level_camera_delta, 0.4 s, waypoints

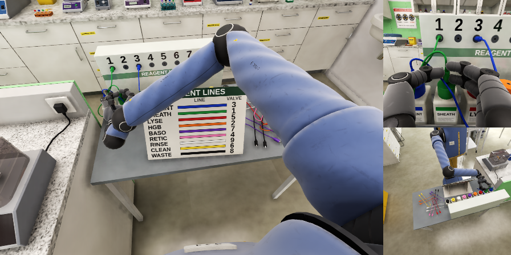R -326 542 660, -15 -2 99, 99 5 15, 4, tips 0 -16 158, 15 7 161, -15 14 161. Base. Camera 1508, 0 77 64, 100 0 0

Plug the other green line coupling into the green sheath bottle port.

R500507498500500500496t500511494i500490494m500489494 B500500500
